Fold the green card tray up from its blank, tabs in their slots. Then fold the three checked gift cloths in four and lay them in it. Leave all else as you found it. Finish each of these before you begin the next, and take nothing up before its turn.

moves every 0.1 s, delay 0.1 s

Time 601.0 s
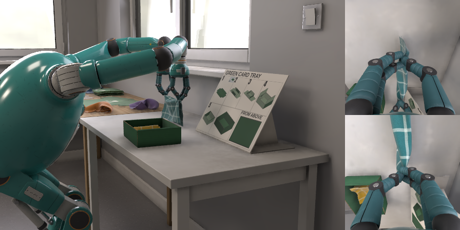C510 R509560694500600500593500537000t500495646i512501645m488506648e490517624 L491563736500600500593500537000t500505645i512494647m488499645e423507768

hold
R497501499500500499500 L497501499500500499500
R494503498501500498500 L494502498501500497500
R492504497501500497500 L492503498501500497500
R492504497501500497500 L492504498501500497500
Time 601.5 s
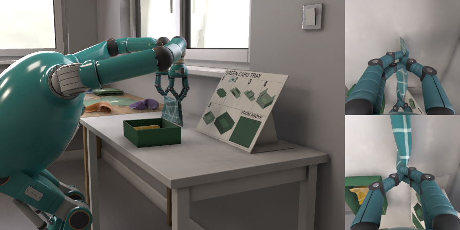C510 R507561694502600501593498537000t500495646i512501645m488506648e490518622 L490563736502600501593498537000t500505645i512494647m488499645e422507769

R491505497501500497500 L492505497501500497500
R491506497502500497500 L491506497501500497500
R490507496502500496500 L490507496502500496500
R489507495501500496500 L489507496502500496500
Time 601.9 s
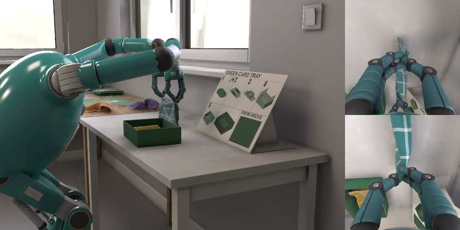C510 R504563693507600503593493537000t500495646i512501645m488506648e491518618 L487565735507600502593493537000t500505645i512494647m488499645e418507772

R489508495501500496500e501498490 L489507495501500496500e490498506
R488508496502500497500 L488508495501500496500e490498506
R488508495502500496500 L488509495502500495500e490498506
R488508495502500496500 L488509495502500495500
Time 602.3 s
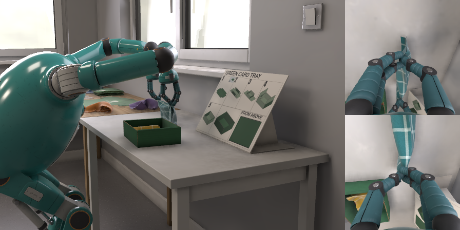C510 R499567691513599505592486536000t500495646i512501645m488506648e491518614 L482569733513599505592486536000t500505645i512494647m488499645e414506775

R488510495502500496500 L488510495502500496500
R488510495502500496500 L489510496502500496500
R488511495501500495500 L489511496501500495500
R489511496502500495500 L488512495501500495500
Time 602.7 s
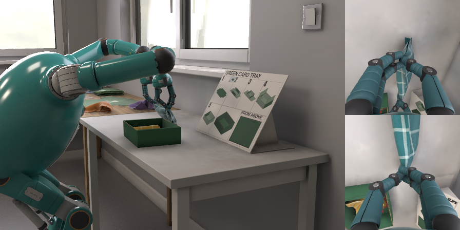C510 R494571689520598508591479536000t500495646i512501645m488506648e492519610 L477573731520598508591478536000t500505645i512494647m488499645e411506778

R488512496502500496500 L488512495502500496500
R488512495502500496500 L489512495502500496500
R488512495502500496500 L489511496502500495500
R489511495501500496500 L489511496502500495500
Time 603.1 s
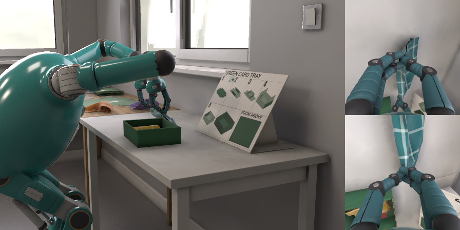C510 R489576687527596511589471535000t500495646i512501645m488506648e492521609 L472578729527596510589471535000t500505645i512494647m488499645e409507779

R489510496501500496500 L489511495502500496500
R489510496502499496500 L489511495501500496500
R489511496502499496500 L489511496501500496500
R489510495501500497500 L490510497501500497500
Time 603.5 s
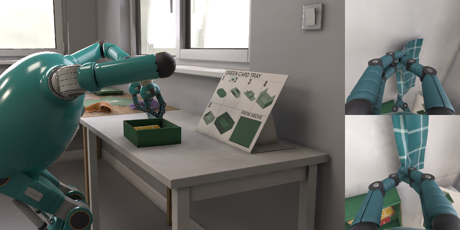C510 R485580685533594513587465535000t500495646i512501645m488506648e493523608 L467582727533593513587464534000t500505645i512494647m488499645e408509781

R489509496501500497500 L490509496502500497500
R490509496501500497500 L491509496502500497500e504502498
R491509496501500497500 L491509496501500497500e503501498
R492508496501500498500 L491508497501500498500
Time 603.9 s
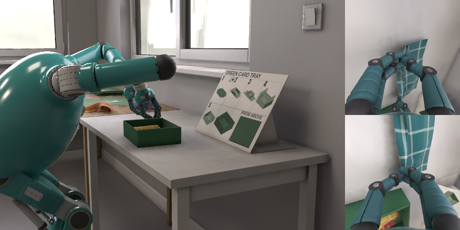C510 R480584683537592515585460534000t500495646i512501645m488506648e493525609 L463587725538591515585459533000t500505645i512494647m488499645e409511781

R492507497501500498500 L492507497501500498500
R493507497501500498500e499501505 L493507497500500498500
R493506497500500498500 L494506497500500498500
R494505498500500498500 L494505498501500498500
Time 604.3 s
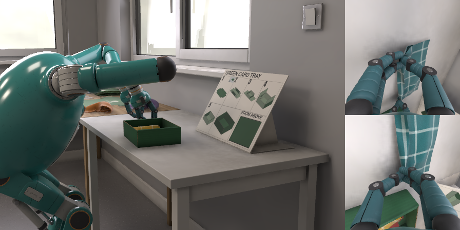C510 R477588682540590516584456533000t500495646i512501645m488506648e493526610 L459590724541590516584456533000t500505645i512494647m488499645e410512781

hold
L499501499
R500500500
hold
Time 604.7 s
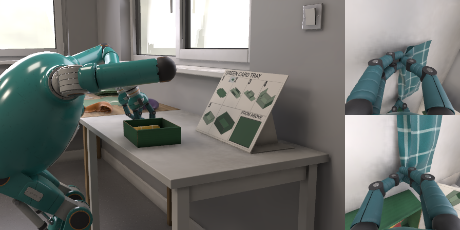C510 R475589681542589516583455533000t500495646i512501645m488506648e493527611 L458591723543589517583454533000t500505645i512494647m488499645e411513781

hold
hold
R503496501500500501500 L503497502500500501500
R506492502500500503500 L506493503499500503500
R509489503499501503500 L509489503498500504500
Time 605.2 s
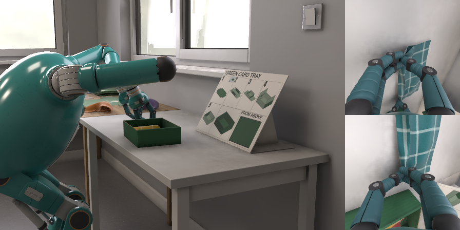C510 R476588682541590516583456534000t500495646i512501645m488506648e493526611 L459590724541590516583455533000t500505645i512494647m488499645e411513781

R509489504498500504500 L509488503498500504500
R510487505498500504500 L510487504498500504500
R511486505499500504500 L511486505498500505500
R512485504499500505500 L512485505498500505500
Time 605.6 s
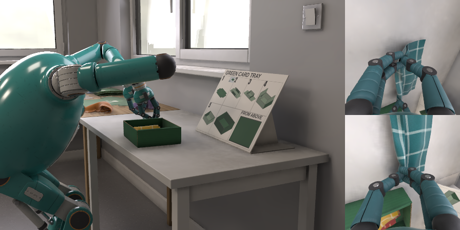C510 R480583683536592514586462534000t500495646i512501645m488506648e493524609 L463585725536592514586462534000t500505645i512494647m488499645e408510781

R513484505498500506500 L512484505498500505500e499490496
R513483506498500505500 L513483505498500506500
R514483506498500505500 L513483505498500506500
R514482505497500506500 L513482506498500506500
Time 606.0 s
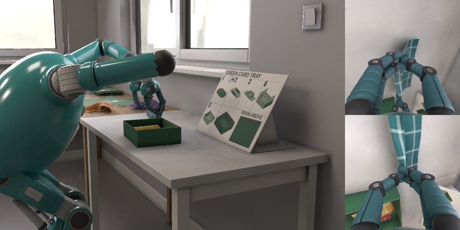C510 R485576685528595512589470535000t500495646i512501645m488506648e492521608 L468578727528596511589470535000t500505645i512494647m488499645e408507780

R514481505497500506500 L514481506498500506500
R514481506498500506500 L514480506498500506500
R515481506498500506500 L514481505498500506500
R516482506497500506500e497490509 L514482505497500506500
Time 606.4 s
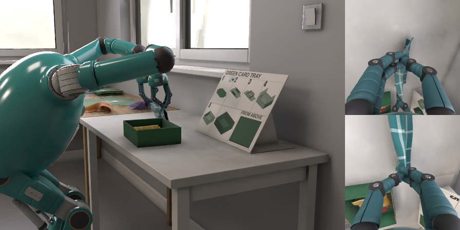C510 R491568688519598508591480536000t500495646i512501645m488506648e492518609 L474570730519598508591480536000t500505645i512494647m488499645e409505778

R516483507497500506500 L515483506497500506500
R516484507498500505500 L516484507498500506500
R517485507498500505500 L517485507499500505500
R519487506498501504500 L518486507499500505500e513495488
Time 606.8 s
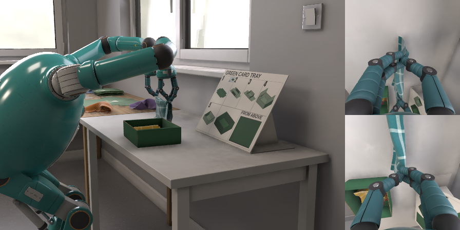C510 R498560690510599504592489537000t500495646i512501645m488506648e491515614 L480563732510599504592489537000t500504645i512494647m488499645e413504775

R519488507498500504500 L519487508498500504500
R519489508498500504500 L519489508498500504500
R518492508498500504500 L517493507499499504500
R517495507499500503500 L517495506499500503500
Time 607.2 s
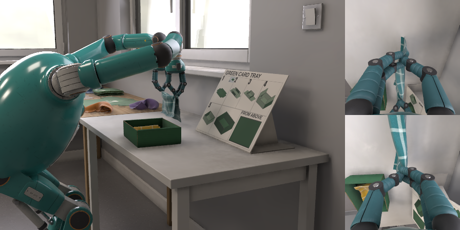C510 R506555693503600501593497537000t500495646i512501645m488506648e489514621 L488557735503600501593497537000t500504645i512494647m488499645e419503770

R516498506 L516498507499500502500
R516501506 L515500507
R515502506 L514502505
R513503505 L513503505
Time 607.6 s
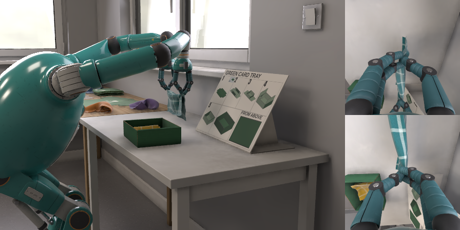C510 R513555696500600500593500537000t500495646i512501645m488506648e488514627 L495557738500600500593500537000t500504645i512494647m488499645e425504765

R511503504 L511503505
L506502503
hold
R500500500500500500500
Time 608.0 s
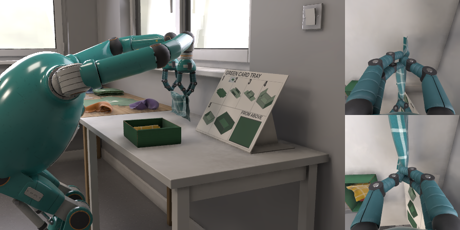C510 R516555698501600500593499537000t500495646i512501645m488506648e487515631 L499558740500600500593500537000t500504645i512494647m488499645e427506763

hold
hold
hold
hold
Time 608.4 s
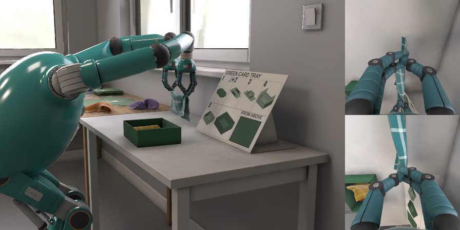C510 R516555698500600500593499537000t500495646i512501645m488506648e487515631 L499558740501600500593499537000t500504645i512494647m488499645e427506763

hold
hold
hold
hold
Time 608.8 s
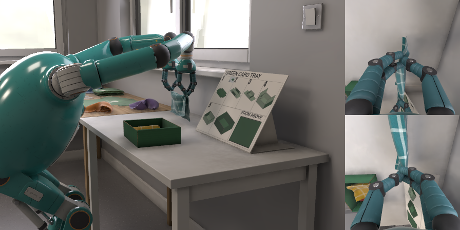C510 R516555698500600500593499537000t500495646i512501645m488506648e487515631 L499558740501600500593499537000t500504645i512494647m488499645e427506763

hold
hold
hold
hold
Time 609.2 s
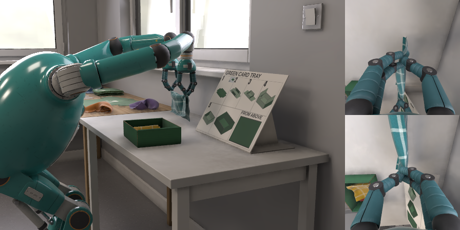C510 R516555698500600500593499537000t500495646i512501645m488506648e487515631 L499558740501600500593499537000t500504645i512494647m488499645e427506763

R495500498 L495500497500500501500
R489500495 L489500495
R485500493 L485500494
R482500493 L483500493
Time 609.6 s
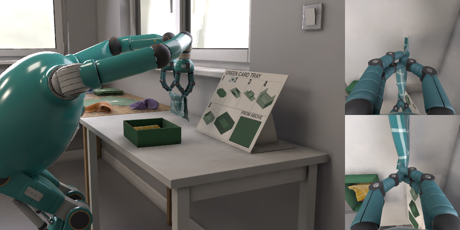C510 R513556696501600500593499537000t500495646i512501645m488506648e488515629 L496558738500600500593500537000t500504645i512494647m488499645e426506764

R481500493500500501500 L481500493
R479500492e502495486 L479500492
R477500491e502496486 L478500491e486494510
R476499491e502498487 L477500490e486493509
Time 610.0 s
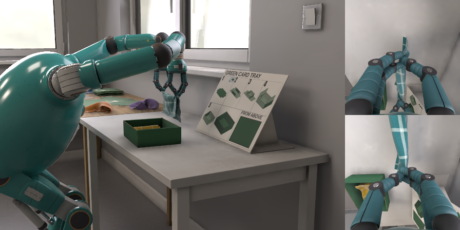C510 R505556693500600500593500537000t500495646i512501645m488506648e489514623 L487558735500600500593500537000t500504645i512494647m488499645e421504769

R476500490 L476500490
R475500490 L475501490
R475500490 L475501490
R474500490 L474500490
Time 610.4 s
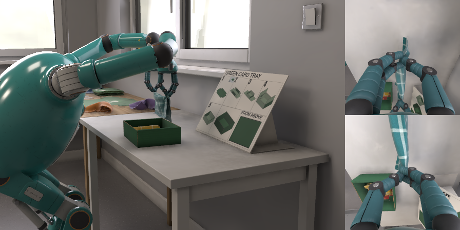C510 R494556689501600501593499537000t500495646i512501645m488506648e490514616 L476558731500600500593500537000t500504645i512494647m488499645e415502773

R475500490499500501500 L474500490
R475500490 L475500490
R475500490 L476501490
R476500490e499495492 L476500490
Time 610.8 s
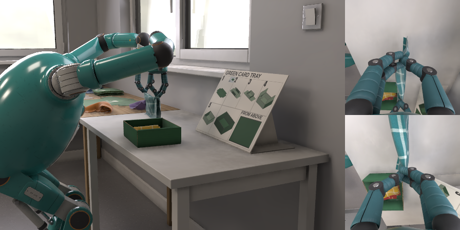C510 R483556684500600500593500537000t500495646i512501645m488506648e490513612 L465558726500600500593500537000t500504645i512494647m488499645e410501776

R478500491 L478500491e489495504
R478499492 L479500492e490494503
R480499493 L480500492
R482500493 L482501493
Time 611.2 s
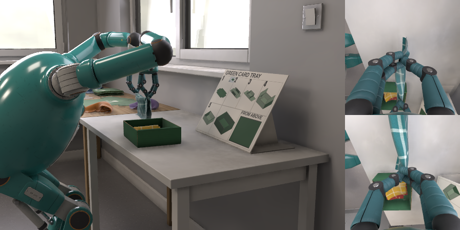C510 R473556680500600500593500537000t500495646i512501645m488506648e490511610 L456558723500600500593500537000t500504644i512494647m488499645e405499778

R485500493 L485501494
R487500495 L487500495
R492500497 L492500497
hold
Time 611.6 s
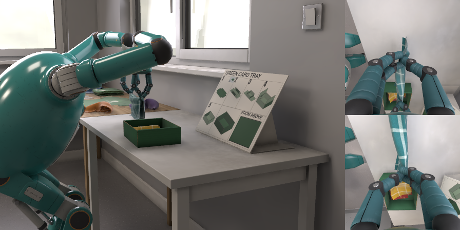C510 R467556678500600500593500537000t500495646i512501645m488506648e490511608 L449558720500600500593500537000t500504645i512494647m488499645e403499779

hold
hold
hold
hold
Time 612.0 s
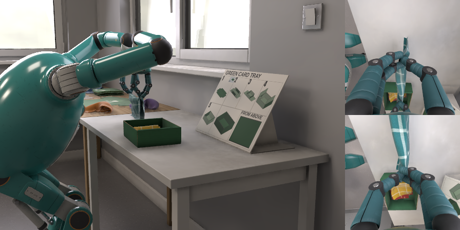C510 R467556678500600500593500537000t500495646i512501645m488506648e490511608 L449558720499600500593501537000t500504645i512494647m488499645e403499779

hold
hold
hold
hold
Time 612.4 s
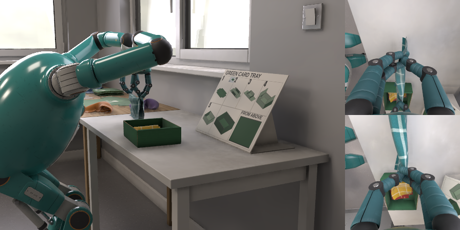C510 R467556678500600500593500537000t500495646i512501645m488506648e490511608 L449558720499600500593501537000t500504645i512494647m488499645e403499779

hold
hold
R503502501500500501500 L503502501
R506505503 L507504502
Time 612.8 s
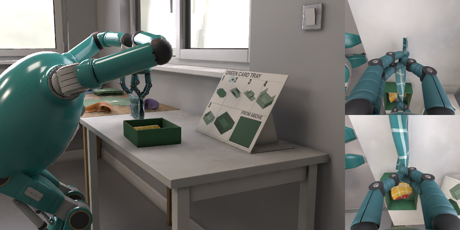C510 R467556678500600500593500537000t500495646i512501645m488506648e490511608 L449558720499600500593501537000t500504645i512494647m488499645e403499779

R509506504500500501500 L509505503499501501500
R510506504499500501500 L510506504499501502500
R510507504499500502500 L510507504
R511508504 L511507504499500501500
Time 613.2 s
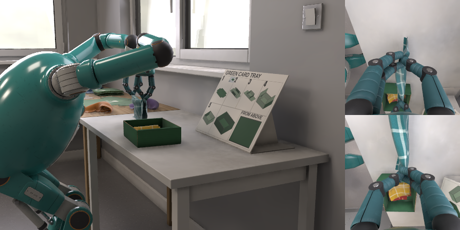C510 R471558679498600499593503537000t500495646i512501645m488506648e490513609 L453561721497600499593503536000t500504644i512494647m488499645e405500779

R512508505499499502500 L512508505499500502500
R513508506499499503500 L513508506499500503500
R514509506499500504500 L514508506499500504500
R514509505499501504500 L514509505499500504500
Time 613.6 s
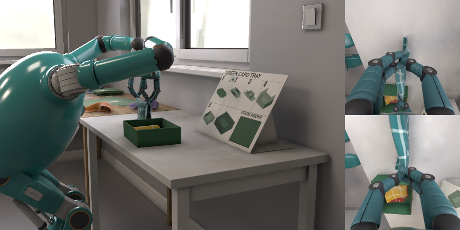C510 R476562682493600497593507537000t500495646i512501645m488506648e491516610 L458564724494600497593507536000t500504644i512494647m488499645e408503778

R514509505499500503500 L514510505499500503500
R515510506499500503500 L515510506499500503500
R515511506498500503500 L515510507498500503500e510505495
R515511506498500503500 L515511506498500503500e509504495
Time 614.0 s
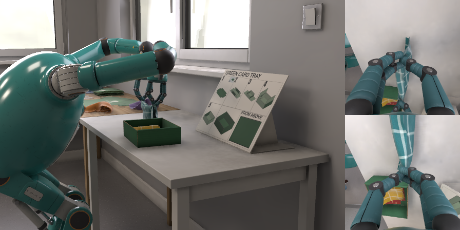C510 R482566684488599496592513537000t500495646i512501645m488506648e492520613 L465568726488599496592513536000t500504644i512494647m488499645e413506776

R515511506499500503500 L515511506499500503500
R515512506499500503500 L515511506499500503500
R515513506499500503500 L515512506499500503500
R514513506499500502500e499504508 L514513506499500503500
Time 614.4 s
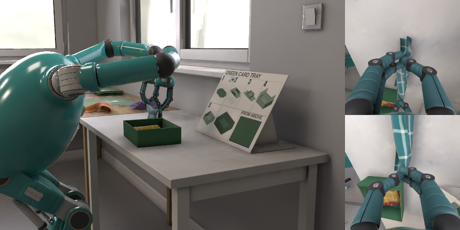C510 R488571687483598493591519536000t500495646i512501645m488506648e492523617 L471573728483598493592518535000t500504644i512494647m488499645e418508774

R514513505499500502500 L514513505499500503500
R513513505499500503500 L514513505499500502500
R513515505499500503500 L513514506499500503500
R513513505499500502500 L513512505499500502500
